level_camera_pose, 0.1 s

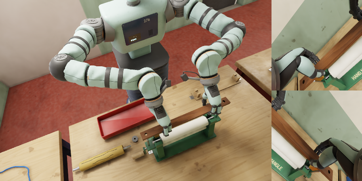R 27 565 237, 0 100 1, 34 1 -94, 24, tips 12 21 104, 17 58 105, 3 59 105. L 207 564 300, 0 100 1, -35 -1 94, 25, tips 13 -18 105, 18 -56 106, 4 -57 106. Base. Camera 796, -12 80 59, 99 15 0
R507641309500600501534501406024t500500500i500500500m500500500 L552641325500600501465499594025t500500500i500500500m500500500 B500500500

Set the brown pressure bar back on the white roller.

R507644308500600500534500406010t503524491i500483494m500491497 L552644324500600500465500594010t501484496i499510497m500506498
